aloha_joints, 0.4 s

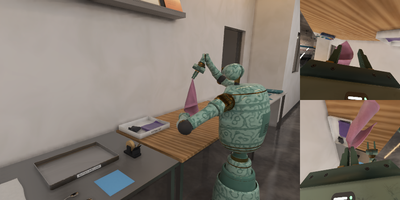R joints 111 26 -50 87 143 -138 7, 512 -112 516, 36 35 -87, -86 -25 -45, 5. L joints 45 64 -62 129 72 -24 0, 427 104 164, 42 -81 -41, 89 46 0, 50. Torso joints 323. Base. Camera -444 1450 706, 68 -70 -22, -71 -70 -1
[0.777, 1.109, -1.090, 2.246, 1.255, -0.425, 0.000, 0.45, 1.930, 0.456, -0.867, 1.514, 2.488, -2.415, 0.115, 0.05, 0.323, 0.000, 0.000, 0.000]

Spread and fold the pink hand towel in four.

[0.777, 1.109, -1.090, 2.246, 1.256, -0.425, 0.000, 0.45, 1.930, 0.456, -0.866, 1.513, 2.488, -2.415, 0.114, 0.06, 0.323, 0.000, 0.000, 0.000]
